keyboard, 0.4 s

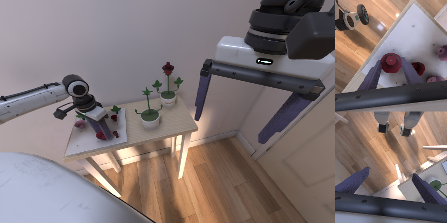R 137 220 187, 0 100 0, -89 0 45, 128. L -302 488 361, 0 100 0, -89 0 45, 56. Base. Camera 520, 0 69 72, 100 0 0

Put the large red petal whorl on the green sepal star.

L> d3 r60 w1 x7
